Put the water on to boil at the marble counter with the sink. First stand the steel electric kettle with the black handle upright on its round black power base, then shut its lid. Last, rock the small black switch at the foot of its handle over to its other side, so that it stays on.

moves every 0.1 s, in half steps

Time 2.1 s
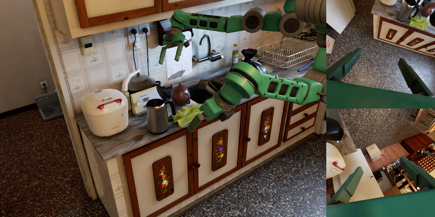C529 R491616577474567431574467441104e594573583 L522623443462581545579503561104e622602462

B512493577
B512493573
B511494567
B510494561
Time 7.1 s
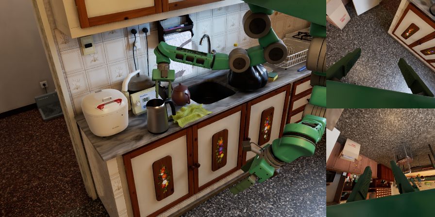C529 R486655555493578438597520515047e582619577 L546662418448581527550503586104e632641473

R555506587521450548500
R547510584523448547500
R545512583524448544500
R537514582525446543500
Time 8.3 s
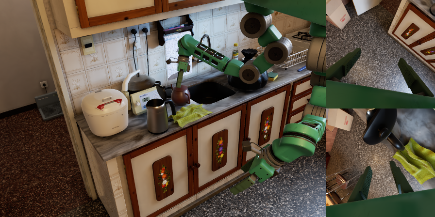C529 R503665602474591467490532594047e596635574 L546662417448581527550503586104e632641473

R491532564535446526500
R485538552531450523500
R479542539527458520500
R469548519520470515500
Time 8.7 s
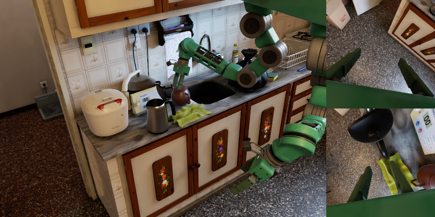C529 R501672613469592476455508589047e594641576 L546662418448581527550503586104e632641473

R462550500513480509500
R464544491
R475530490504496503500
R488514494
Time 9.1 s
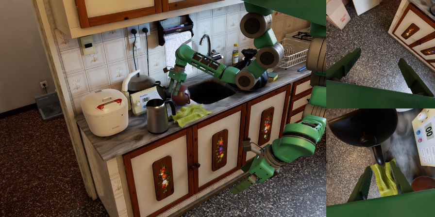C529 R494680612467592479446500584047e593643576 L546662417448581527550503586104e632641473

hold
hold
hold
R496510497
R490524494
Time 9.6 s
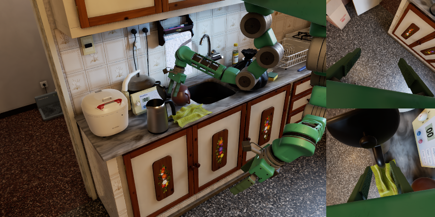C529 R493682612467592479446500584047e593644576 L546662418448581527550503586104e632641473

R483546488
R479560484
R476568483
R477566484
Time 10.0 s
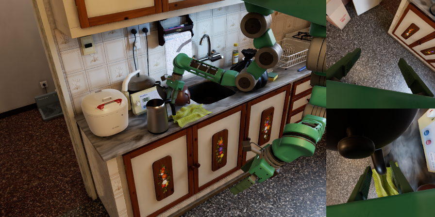C529 R490693609467592479446500584047e592645576 L546662417448581527550503586104e632641473

R478552486
R480538487
R481528489
R481524489
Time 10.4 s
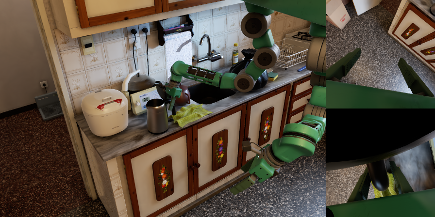C529 R485701607467592479446500584047e591647577 L546662417448581527550503586104e632641473

R482520491
R485516492
R493510495
R496506495
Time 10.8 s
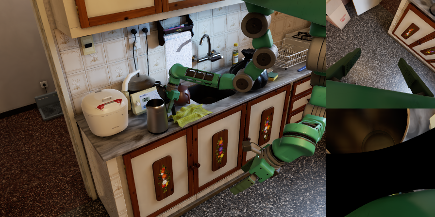C529 R483704605467592479446500584047e589647578 L546662418448581527550503586104e632641473

hold
R496502497500502500460
R496502497500500500460
R496500497500500500460
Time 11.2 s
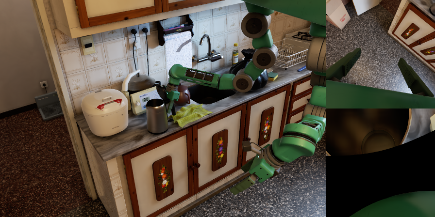C529 R483705605467592479446500584047e589647578 L546662418448581527550503586104e632641473

hold
R496500497498500501490
R497500499498500501462
hold
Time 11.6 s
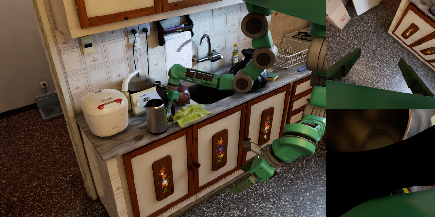C529 R483705605467592479446500584029e589647578 L546662418448581527550503586104e632641473

hold
hold
hold
hold
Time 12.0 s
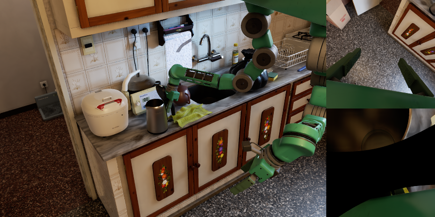C529 R483705605467592479446500584029e589647578 L546662418448581527550503586104e632641473

hold
R497498499
R497492499
R497482499
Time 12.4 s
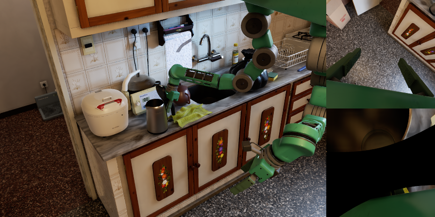C529 R483705605467592479446500584029e589647578 L546662418448581527550503586104e632641473

R497462499
R496442500499500503500
R491430504
R495428504
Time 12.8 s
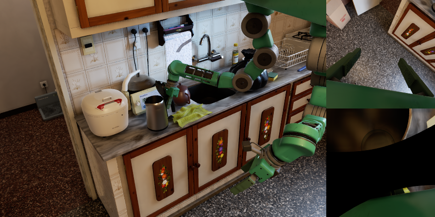C529 R483697605469593480446500584029e588646578 L546662417448581527550503586104e632641473

R497442504
R496460502
R496480502
hold
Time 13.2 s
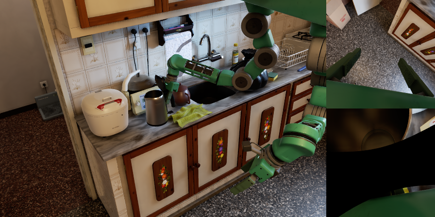C529 R483690605469593480446500584029e588644578 L546662417448581527550503586104e632641473

hold
R496492502498500505500
hold
R501488502496500506500
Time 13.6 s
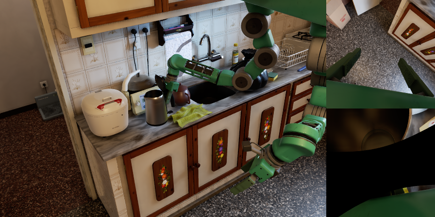C529 R483690605468593480447500585029e588644578 L546662417448581527550503586104e632641473

R506480508
R518466518498504505500
R529450528499508503500
R542434537497510504500
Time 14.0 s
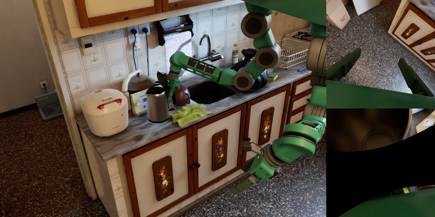C529 R487685608467592480449500586029e590644577 L546662417448581527550503586104e632641473

R549422547497510504500
R555418554500512504500
R557418559500512504500
R555426564499514503500
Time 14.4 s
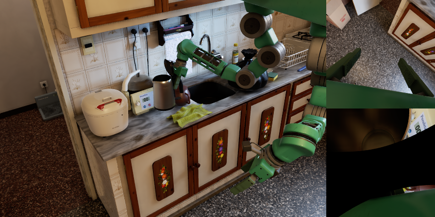C529 R498671617465592482455500589029e593641576 L546662417448581527550503586104e632641473

R554432576499514503500
R552444584500516504500
R550456594500516504500
R546470600499518503500
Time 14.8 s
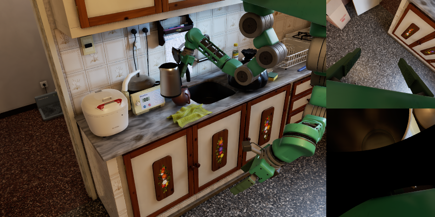C529 R509661633464592486464500593029e592637579 L546662417448581527550503586104e632641473

R542480604499518503500
R538486606500518504500
R536492607500518504500
R536492607499518503500e481498553
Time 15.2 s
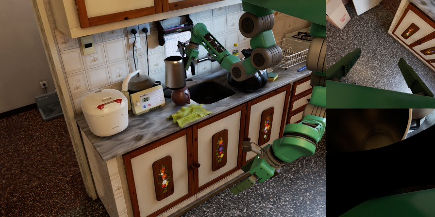C529 R517659654462592490476500597029e588635587 L546662417448581527550503586104e632641473

R535492610499516503500
R535492610500516504500
R535490610500518504500
R531494610500518504500
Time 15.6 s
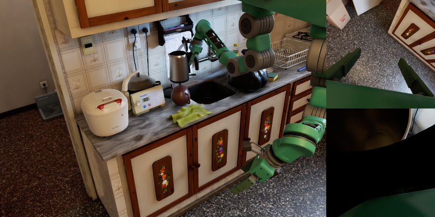C529 R524659675461592494488501599029e585634599 L546662417448581527550503586104e631642473

R523494611500518504500
R502498610500518504500
R475502605501520502500
R449512591502518504500
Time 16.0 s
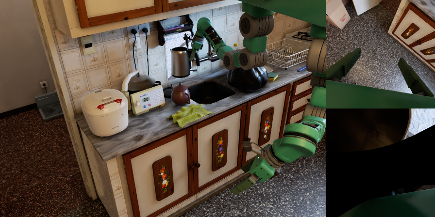C529 R526660697462592500501501600029e582629613 L546662417448581527550503586104e631642473

R427522571500516504500
R422532551500512504500
R427538537500510504500
R442530526501506506500
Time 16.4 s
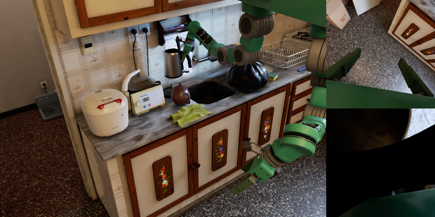C529 R512668708462592504511501599029e575625621 L546662417448581527550503586104e631642473

R460522515500504504500
R475508508
hold
hold
